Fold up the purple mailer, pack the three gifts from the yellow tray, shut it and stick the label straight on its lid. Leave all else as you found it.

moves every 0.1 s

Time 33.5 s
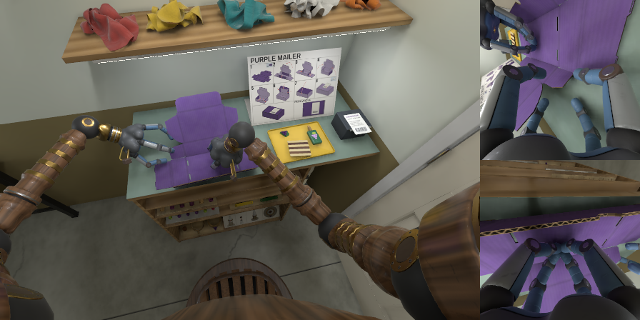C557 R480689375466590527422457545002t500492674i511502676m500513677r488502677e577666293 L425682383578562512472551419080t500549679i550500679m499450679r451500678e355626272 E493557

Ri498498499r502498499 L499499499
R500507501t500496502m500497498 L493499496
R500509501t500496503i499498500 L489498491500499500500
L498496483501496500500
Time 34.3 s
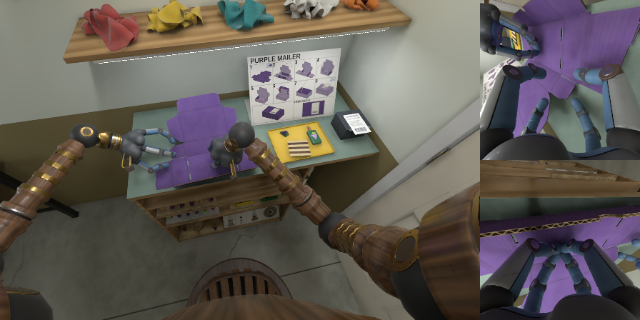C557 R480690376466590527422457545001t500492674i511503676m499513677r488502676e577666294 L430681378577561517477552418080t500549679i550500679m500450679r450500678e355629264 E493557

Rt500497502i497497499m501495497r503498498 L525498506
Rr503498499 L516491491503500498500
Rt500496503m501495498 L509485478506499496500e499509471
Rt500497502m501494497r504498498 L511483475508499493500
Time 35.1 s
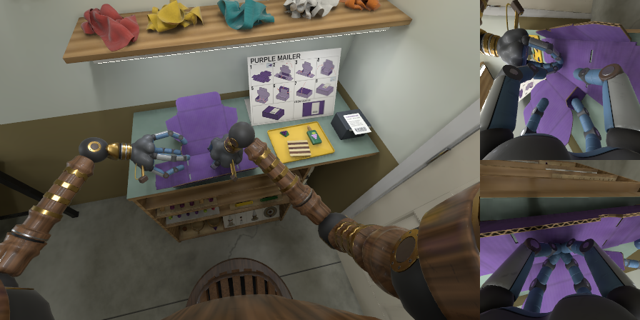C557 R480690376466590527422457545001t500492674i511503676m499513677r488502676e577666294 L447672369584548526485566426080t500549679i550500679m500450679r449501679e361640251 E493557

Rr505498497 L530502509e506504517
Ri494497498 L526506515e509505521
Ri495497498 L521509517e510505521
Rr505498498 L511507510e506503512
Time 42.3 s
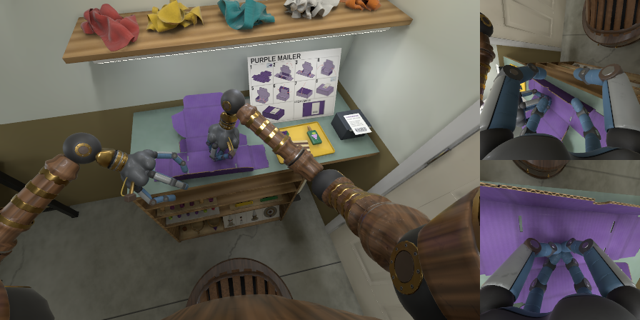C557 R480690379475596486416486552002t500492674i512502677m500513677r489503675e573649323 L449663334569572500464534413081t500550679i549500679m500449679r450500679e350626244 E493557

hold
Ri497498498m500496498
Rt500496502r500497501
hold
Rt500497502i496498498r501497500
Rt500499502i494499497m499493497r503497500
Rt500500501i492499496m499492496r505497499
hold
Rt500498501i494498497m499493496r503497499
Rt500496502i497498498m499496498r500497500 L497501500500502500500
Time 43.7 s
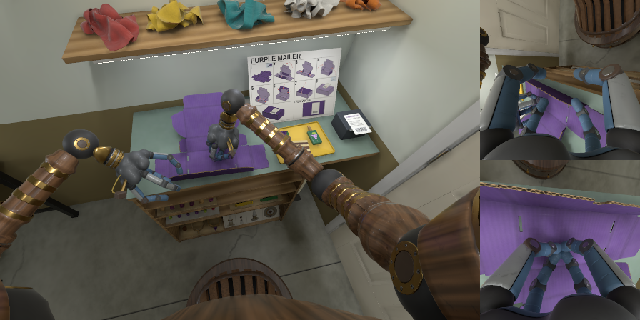C557 R480690379475596486416486552002t500491674i513501677m500513677r489503675e573649323 L442669335569572492454534418081t500550679i549500679m500449679r450500679e349626247 E493557

L507525503
L508520505
Ri495498498r501497500 L505511504
Rt500497502i497498498m499496498 L501502506501500500500
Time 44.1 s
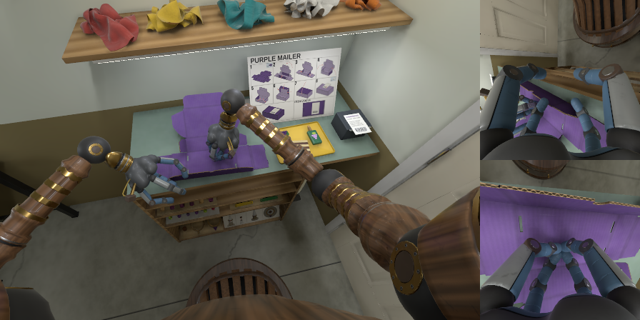C557 R479690379475596486416486552002t500492674i512502677m501514677r490503675e573649323 L444678337569572491454534418081t500550679i549500679m500449679r450500679e352630248 E493557

Rt500496503i497498499r500497501 L495496516504500498500
Ri498498499m499497499r499497502 L494495525507500496500
L501495527510500494500e507508506
Rt500495503i498498499m499498499r498497502 L510496526513500494500
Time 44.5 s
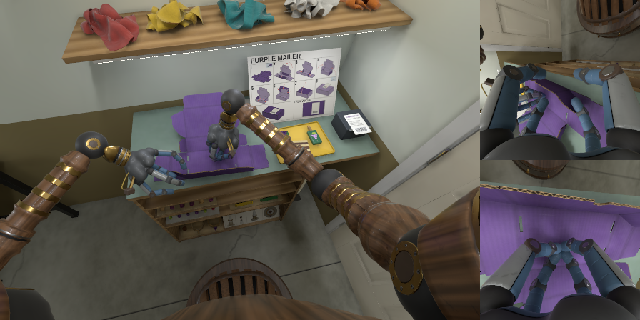C557 R479690379475596486416486552002t500492675i513502678m501514678r490503675e573649323 L443676346573568498456544422081t500550679i549500679m500449679r451501679e354632251 E493557

Ri499498499 L519497521513500494500
Rt500494503i500499500m499499500r497497502 L525498514511500494500r499498500
L530500507507499496500r499497499
Rt500495503i499499499 L531501500
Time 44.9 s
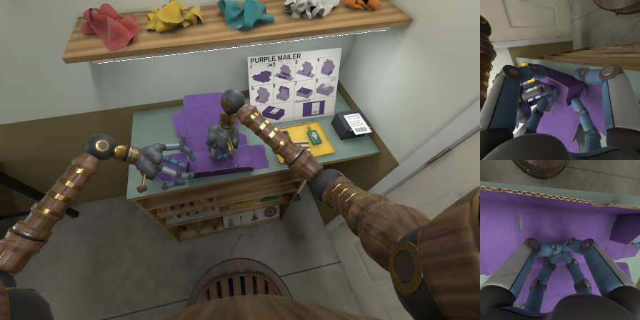C557 R479690379475596486416486552003t500491674i514501678m501514678r489503675e573649323 L453675354578562507460559430081t500550679i549500679m500449679r450501679e360639251 E493557

Rt500496502i497499498m499497498r499497501 L530502492501500500500e507507502
Rt500497502i495499498m499495498r501497501 L525503488e504505498
Rt500498502i495499497m499495497r502497500 L515501491
Rt500500501i492499496m499492496r504497499 Lr501500500
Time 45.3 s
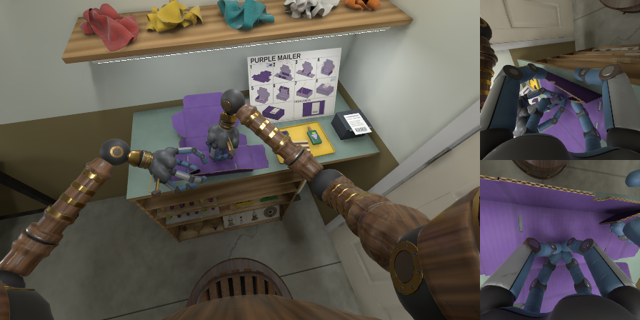C557 R479690379475596486416486552002t500491674i513501677m501514677r489503675e573649323 L463676350578562508460560430081t500550679i549500679m500449679r449499678e362641251 E493557

Rt500499501i493499496
Ri494499497m499493497r503497500 L495499502
Rt500498502i495498498m499494497r502497500 L481498508r502501501
Rt500497502i496499498m499495498r501497500 L468496510t500495500i495500500m500504500r499501501
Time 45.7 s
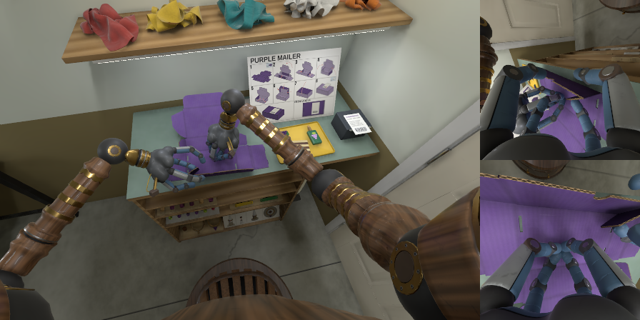C557 R479690379475596486416486552002t500492674i513501677m501513677r490503675e573649323 L459676352578562508460560430081t500550679i549500679m500449679r450499679e361640251 E493557

L462497504498500501500t500490500i490500500m500510500r499501500
Rt500496502i497499498m499497498r499497501 L465493498497500502500t500487500i487500500m500512500
Rt500496503i498499499m499497499 L477477498t500487500i487500500m500512500e485483500
Ri497499498 L488464502500499503500t500487500i487500500m500513500e484479507
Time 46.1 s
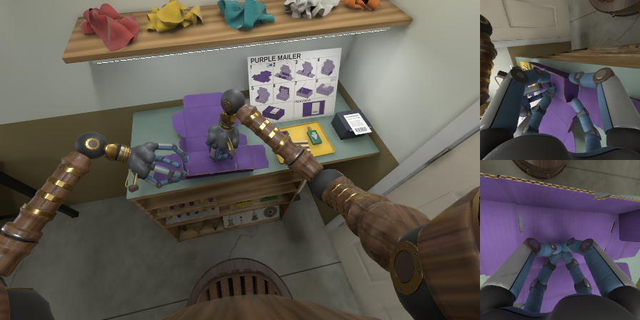C557 R480690379475596486416486552002t500492674i513501677m501513677r489503675e573649323 L445671353577563506459557429056t500536679i537500679m500461679r449500679e357635250 E493557

Rt500498502i495499497m499495497r502497500 L489465512502497508500t500487500i487500500m500513500e482475516
Rr501497500 L486473522504495514500t500487499i486500499m500513499
Rt500497502i496499498m499496498r500497501 L482485531505493518500t500488499i486500499m500513499
R501501496499500500500 L489494532506493520500t500494499i493500499m500512499
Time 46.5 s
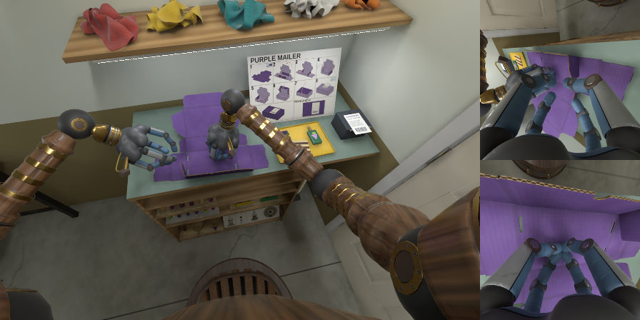C557 R479689379475596486416486552002t500492674i513502677m501514677r490503675e573649323 L437660362563576515454552428024t500520679i522500679m500476679r449500679e349622259 E493557

R503479496 L512501524506494517500t500496500i494500500m500505500
R507456497502502502500i497499498e514486513 L533505514507496514500i497500500m500505500
R515444501506505506500t500495503i503500502m500503502r497499503e534480514 L541506509507497514500t500496498i492500496m500506496r508500498
R525448502508507510500t500491503i507500502m500507502r493499502e541490500 L542506509507497514500t500500501i499500499m500501500r500501500
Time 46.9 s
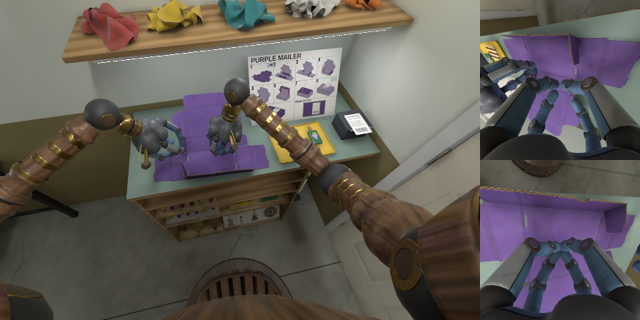C557 R483674378472595491418481554006t500488677i513500678m500513677r487500678e581645325 L446662370543587526447547430012t500516678i515500678m500484678r450500678e350616273 E493557

R537460501508507514500t500487502i512500501m500512501r488500501e539509476 L543507509507496513500t500500501m500500501r504500501
R546474499506505517500t500485500i516500500m500516500r484500500e534523457 L540511509506497512500t500501501i503500502r508500501
R551487498503502517500t500483500i518500500m500518500r482500500 L531519507505498510500r511500501
R552498500500499516500t500482500i519500501m500519501r481500501 L522527504504498507500r513500500
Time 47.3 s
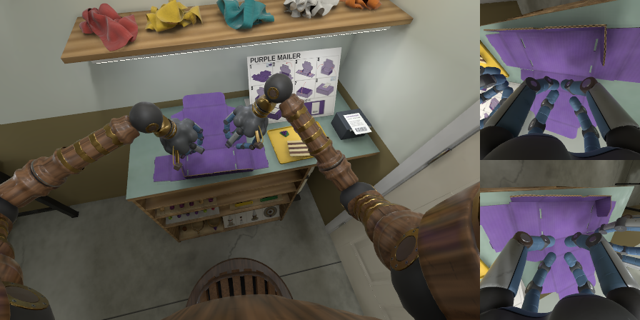C557 R500662379450587503430458557039t500470679i529500678m500529678r471500678e594653309 L461667375526590535441543431012t500516679i516500679m500484679r458500679e359617291 E493557

R548511512495499516500t500482500i519500501m500519501r481500501 L511535501r513500500e514514505
R542521525490499516500t500486500i515500500m500515500r485500500 L503539500r513500499
R534526533487499515500t500492500 L500535499r513500499
R527528536486499514500r495500500 L500529498r513500500
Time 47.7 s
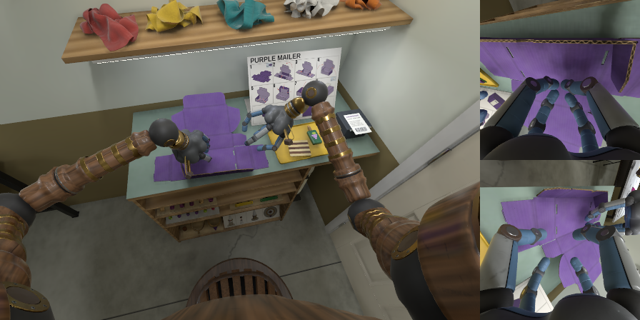C557 R517669388431572492440449562077t500451679i548500679m500548679r452500679e599655302 L464682376523590536441543431012t500516679i516500679m500484679r473500679e363623291 E493557

R509532531489500511500m500502500 L500523499t500497499i495500498m500505498r507500498
R490535524493501507500 L500520498t500488493i482500489m500518489r514500490
R485526512 L499513498t500501501i501500500m500499500r504500500
R492510503500501500500 Li503501502m500496502r496500503
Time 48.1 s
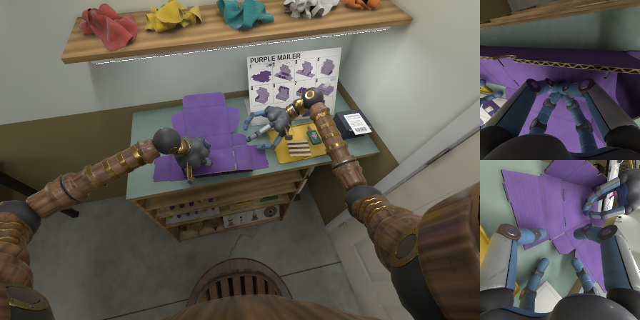C557 R517682399422561483446451568080t500450679i549500679m500549679r450500679e596651310 L464690376523590537441543432000t500507674i511498676m499489676r484500675e364627288 E493557

Lt500505503i499502500m501501500r498500501
Lt500501501i492503497m501509495r505500497
Lt500499500i491503496m501512494r507501496
R500499500 Lt500501500i492503496m501509495
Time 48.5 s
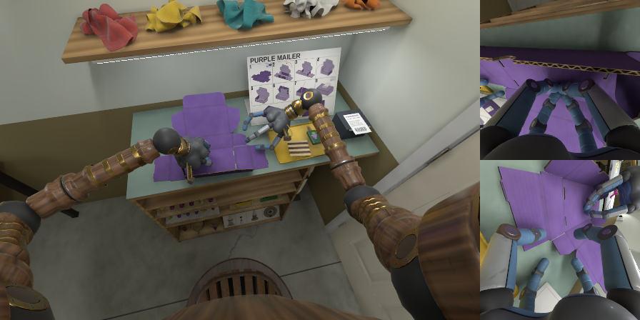C557 R516682399422561484447451569080t500450679i550500679m500549679r450500679e596652310 L464690376523590537441543432000t500507674i511497676m498489677r485500675e364627288 E493557

Lt500502501i493503497m502507496r504500498
R499498500e503496504 Li494503498m502505497r503500499
Li494503497m502506496r503500498
Lr504500498
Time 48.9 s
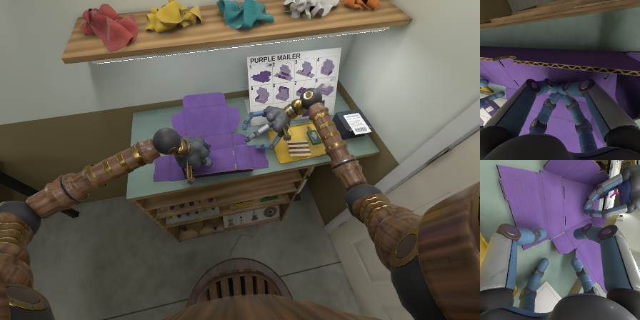C557 R516682399423561484447451569080t500450679i550500679m500549679r450500679e597651310 L464690376524590537441543432000t500507674i511497676m498489676r485500676e364627288 E493557

hold
Lt500501501i493503497m502507496
R494499498 Li492503497m502508496r505500498
R483500497499500500500 L499506499i492503496r505500497
R474500496
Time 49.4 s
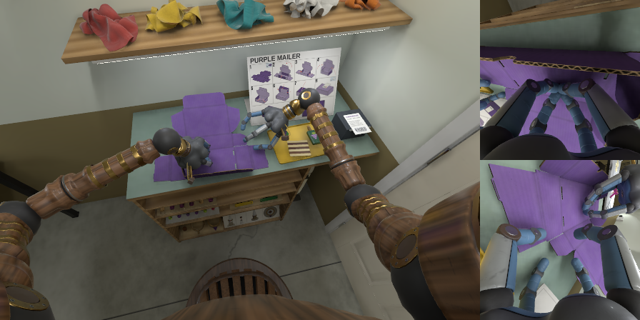C557 R513682399423561483447451569080t500450679i550500679m500549679r450500679e595651311 L464690376523590537441543432000t500507674i511497676m498489677r485500676e364627288 E493557

R470500495 Li493503497m502507496r504500498
R475496492501500501500
R490488485505500504500 Lm502506496
R499481480507501508500 Li494504497r503501498
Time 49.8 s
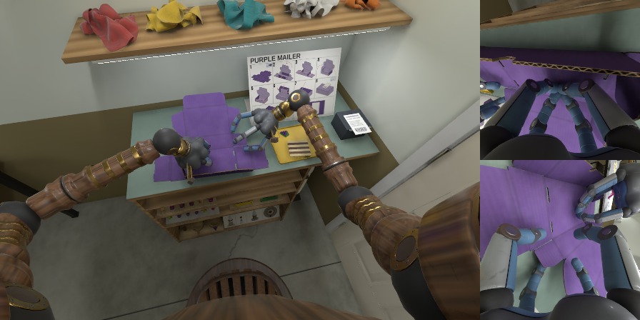C557 R503680395421560485447448567080t500450679i550500679m500550679r450500679e592654308 L464690376524590537441543432000t500507674i511496676m498489677r485499675e364627287 E493557

R497480477507500512500
R489483479506500512500r502500499
R480487484504500509500e491510484 Li493504497m502508496r505501498
R474492488502499505500r503501499 Li492504496m502508495r505501497
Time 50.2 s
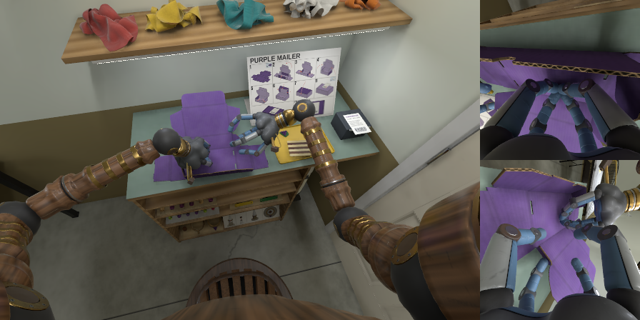C557 R498672387413548491457435562080t500450679i550500679m500550679r448499679e588662296 L464690376524590537441543432000t500506674i511496676m498489676r485499675e364627288 E493557

R472498493r504501499 Lt500501501
R471504497
R472510502r502501500
R478512504 Li491504496m502509495r506500497
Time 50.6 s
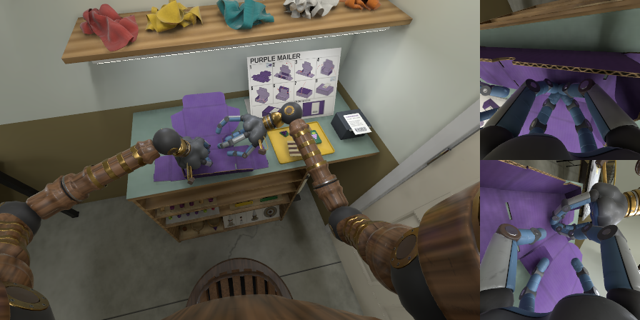C557 R486674386412547490457434562080t500450679i550500679m500550679r452500678e584662298 L464690376524590537441543432000t500506673i511496676m498489676r485500675e364627288 E493557

R489506503
R502499499
R514491496r499500501
R522488495r498500501
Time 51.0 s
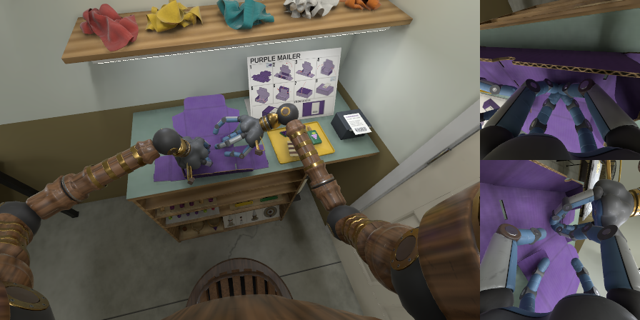C557 R486674386412547490458434562080t500450679i550500679m500550679r452500678e584662297 L464690376524590537441543432000t500506674i511496676m498489676r485499675e364627288 E493557

R527491497r498500501
R528495500e511498498
R528498503e512496501 Li492504497m502508496r505501498
R529494500e511497500
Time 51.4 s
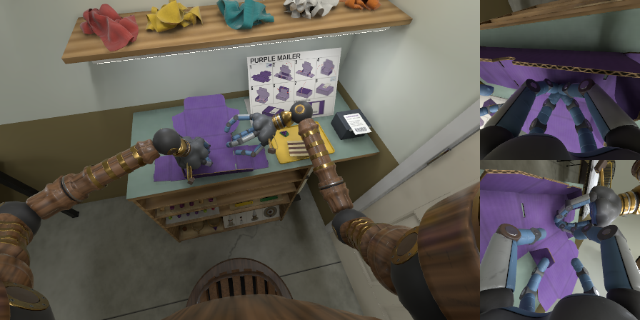C557 R498671386412547491458434562080t500450679i550500679m500550679r451501679e587662295 L464690376524590537441543432000t500506674i511496676m498489676r485499675e364627288 E493557

R532478490e511500495
R529471476498499496500e510501491 Lt500502501i493504497m502507496r504500498
R517485459494497488500 Li494504498m502506497r503500499
R506501448490494481500 Lt500503502i495504498m502505497r502500499
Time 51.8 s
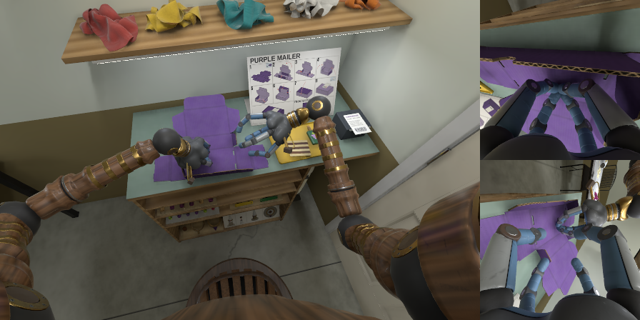C557 R509664376416553488452439564080t500450679i550500679m500550679r451501679e590664290 L464690376524590537441543432000t500507674i511496676m498489677r485500675e364627288 E493557

R501506445489493478500e517495501
R502506444490494480500e529491499
R507505443493496487500e513502482
R506507451496497493500e496510471
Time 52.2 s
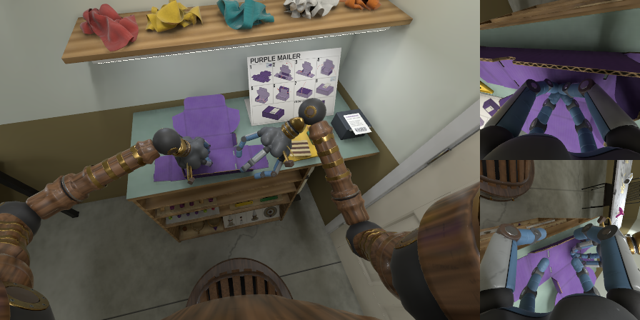C557 R512667352434571475435463567080t500450679i550500679m500550679r451501679e595664284 L464690376524590537441543432000t500507674i511496676m498488677r485499676e364627288 E493557

R500516472e504504481
R495525492e519495495
R493527501e522491504
R493521503e518491507
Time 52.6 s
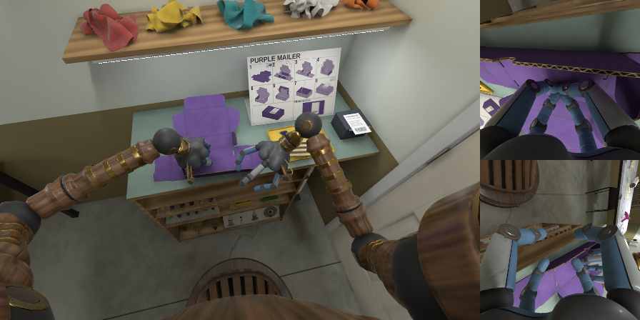C557 R510676345436572473433466566080t500450679i550500679m500550679r451501679e599664279 L464690377524590537441543432000t500507674i511496676m498488677r485499676e364627288 E493557

R496510503e515492508
R498501507501500501500e511493509
R500495517504500504500e507494511
R498492524507500507500
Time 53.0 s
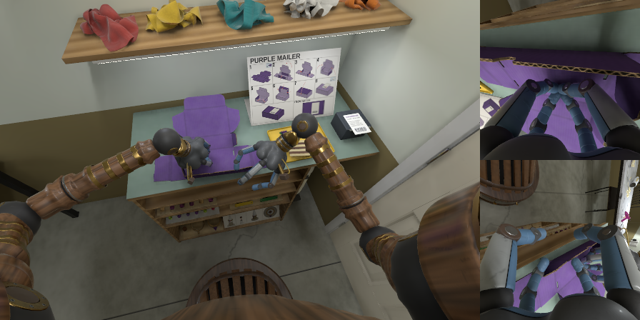C557 R509678350435571474434463565080t500450679i550500679m500550679r451500679e604661283 L464690377524590537441543432000t500507674i511496676m498488677r485499676e364627288 E493557

R491492525509500509500r499500499
R483493520510500510500
R476496513510500510500
R471498505508500509500
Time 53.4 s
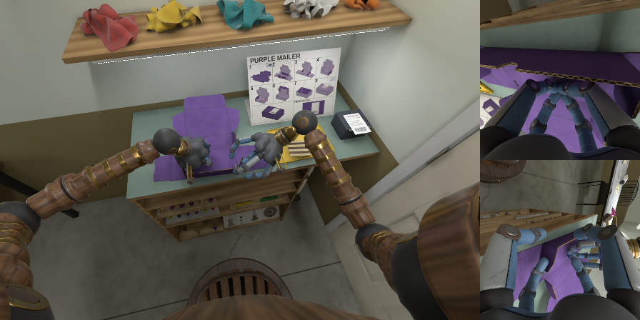C557 R502675359425564483440446558080t500450679i550500679m500550679r450498678e600662284 L464690376523590537441543432000t500507674i511496676m498488677r485499676e364627288 E493557

R470500497505500505500r500503500
R472501490
R475503483501501501500
R481504482
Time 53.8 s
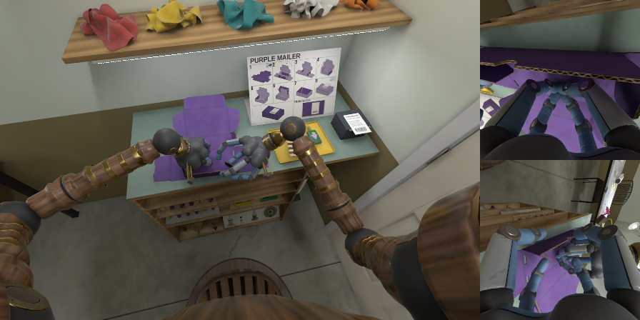C557 R490675355422561486442440556080t500450679i550500679m500550679r450501678e593666280 L464690376524590537441543432000t500507674i511496676m498488677r485499676e364627288 E493557

R491502490e496503494
R503499501t500505500i496500500m500496500r499499500
R518497514t500510500i490500500m500491500
R530496519t500512500i488500500m500489500 L499497500t500504502i496504498m502504497r501501499
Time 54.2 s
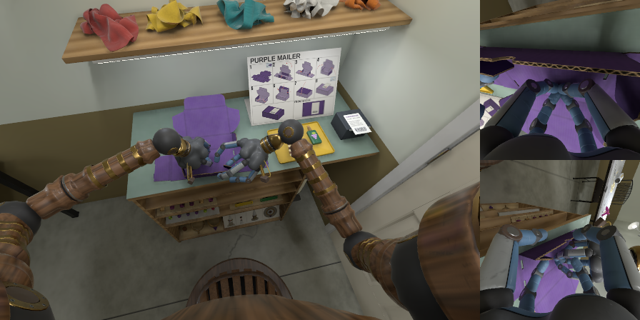C557 R491675356422561486443440556071t500455679i546500679m500546679r449501678e594666280 L464690377524590537441543432000t500507674i511496676m498488677r485499676e364627288 E493557

R537496514498500498500t500510500i489500500m500489500 L499475500t500509503i503504500m502498499r497501500e496487510
R542493509t500505498i493500497m500492497r511500498 L502454498500500501500t500515504i511502502m502489502r492500503e494479516
R546483510499500499500t500515494i479500491m500479491r528500492 L506446493t500516503i514501502m501484503r489500503e496478518
R548479516500500500500t500500501i500500501m500501501r499500501 L514455486t500511502i512500502r491500503e501485517
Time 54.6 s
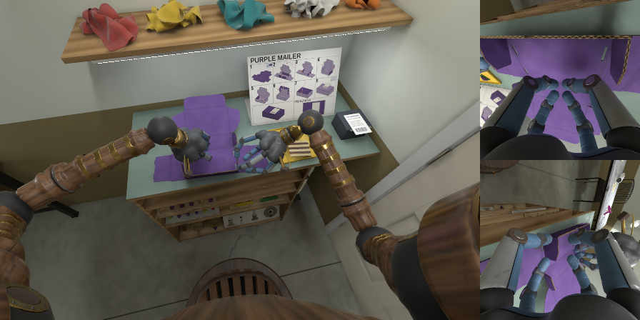C557 R509671361423563485442442557045t500467677i532500676m500532675r460500676e604661282 L465674375523590537441543431022t500522678i520500678m500481677r478500678e362620292 E493557

R548489523502501500500t500498502i503500503m500503503r496500502 L527475475500500501500e510498516
R547502528504502501500r496500504 L538493466e518509515
R545512531506503502500r505500502 L542499462e523514515
R544517533507504502500t500504498i495500498m500495498r505500498 L540503461501500501500e525515514
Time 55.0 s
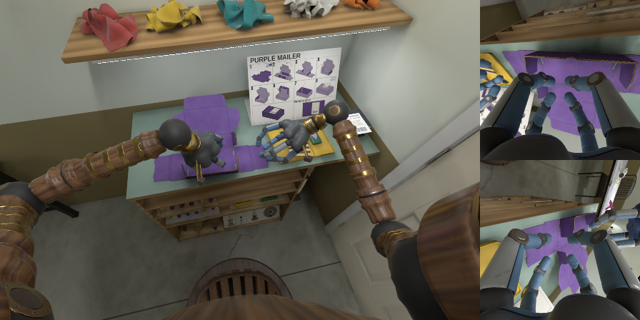C557 R529671374422562491444438556049t500466679i534500678m500534678r459500679e612657284 L479668362522590537441542431034t500527679i527500679m500473679r473500679e368622299 E493557

R542519533507505502500t500514494i481500491m500481491r517500492 L535511464e525517510
R535517528506504501500t500499501i501500501m500501501r504500500 L527514471e520516505
R518509515t500500501i499500500m500499500r504500500 L513508485e511508502
R503502503t500491503i511500505m500511505r496500504 L503502495500500500500
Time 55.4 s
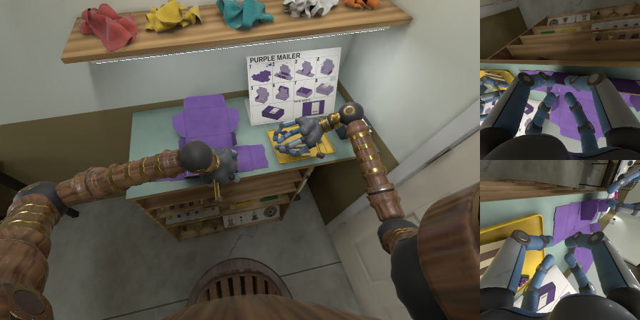C557 R543677386420560499449433553039t500470678i528500677m500528676r468500677e614654285 L490672351521590538441543432034t500527679i527500679m500473679r473500679e376628301 E493557

Rt500496501r498500502
Rt500496501i506500502
hold
hold
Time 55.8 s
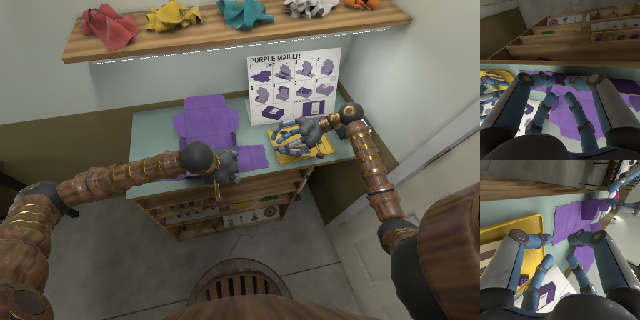C557 R544677385421561499448433553049t500465679i534500679m500534679r465500679e615655285 L490672351521590538441542432034t500527679i527500679m500473679r473500679e376628301 E493557

R500500498 L498500500
R499500498
hold
hold
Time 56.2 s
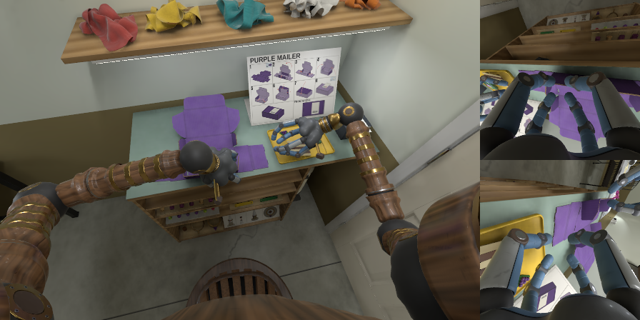C557 R543677385421561499448433553049t500465679i535500679m500534679r465500679e615655284 L490672351521590538441542432034t500527679i527500679m500473679r473500679e376628301 E493557

hold
R495501511500497500500 L499510503498500500500
R490503522500494500500 L499521508497500500500t500497500i498500500m500502500r503500500
R492502517500495500500 L498526512497499499500t500495500i496500500m500504500r505500500
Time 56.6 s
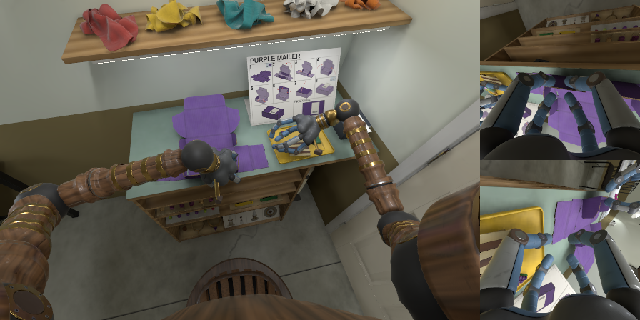C557 R541678390421561495446433551049t500465679i535500679m500534679r465500679e615651292 L490677353520591536440540431033t500526679i527500679m500474679r474500679e376629301 E493557

R497500506 L498523511497499499500t500495500i496500500m500504500r505500500
L498513504t500495500i495500500m500505500r506500500
R499498497 Lt500495500i495500500m500505500r506500500
Lt500495500i495500500m500505500r506500500
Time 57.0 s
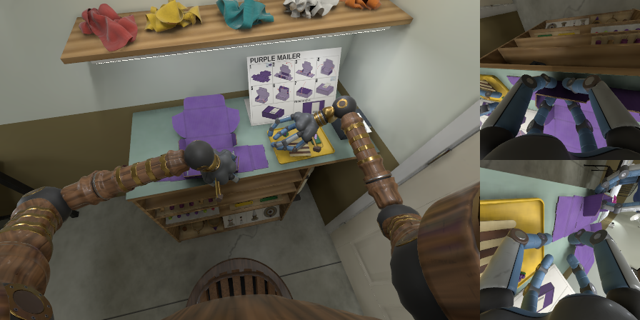C557 R541678391421561494445433550049t500465679i535500679m500534679r465500679e616650294 L489684355521592533441539429021t500519679i521500679m500479679r480500679e377631299 E493557

Lt500495500i495500500m500505500r506500500
Lt500495500i495500500m500505500r506500500
Lt500495500i495500500m500505500r504500499
Lt500494500i494500500m500505500r500500499
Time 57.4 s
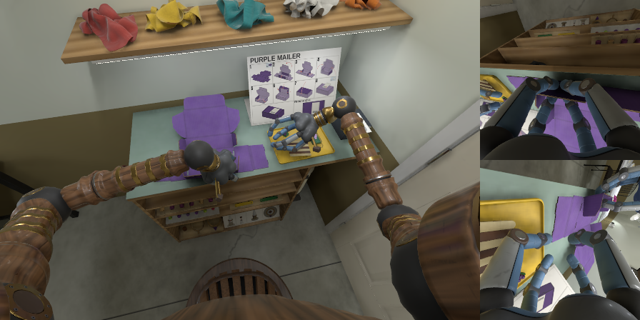C557 R541679391421561494445433550049t500465679i535500679m500534679r465500679e615650293 L489684356521592533441539429010t500514679i516500679m500484679r486500680e377631299 E493557

L500498499500500499500t500500499i494500500m500506500
L497491501501499495500t500501499i494500499m500501499
L494484504502497490500t500492496i492500495m501509495r509501496
L492481504502496488500t500480489i477499484m501524484r525500485e482502476
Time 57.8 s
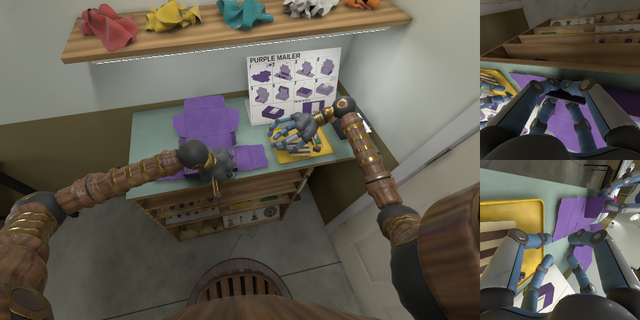C557 R541679391421561494445433550049t500465679i535500679m500534679r465500679e615650293 L488680357527590535446544428007t500513679i512501680m499487679r485500679e373632294 E493557

L492481502502497487500t500471481i464499470m501537471r537500472
L492481501503498487500t500471479i460500466m501541466r540502468
R498500499 L491482499503499487500
R489501497 L489484498503500487500t500473480i461501468r538503469
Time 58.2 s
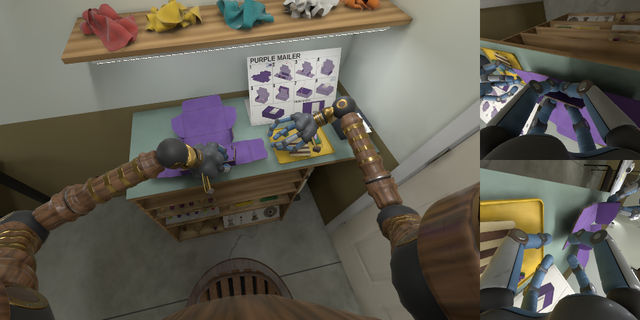C557 R541679392421561494445433550049t500465679i535500679m500534679r465500679e615651294 L486672358542582539458555428001t500509678i510500678m499488678r488498678e366633282 E493557

R480502494 L490485497503500488500i462501469m502539468
R475502493e493504501 L493490498502500492500
R476502494
R476502494
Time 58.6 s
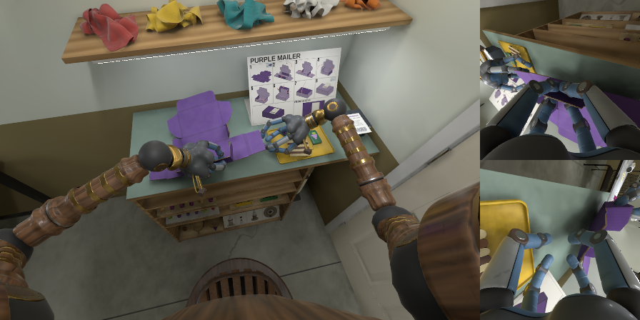C557 R531680390421561495445433550049t500465679i535500679m499534679r465500679e613653294 L483668358551576541465562430001t500509678i510500678m498488678r488498677e362634273 E493557

R477501494 L502501499500500501500
R484499495 L506506500499500506500
R493498496m505501501 L511513501498500511500
R499498499m504502501 L513517502497500514500
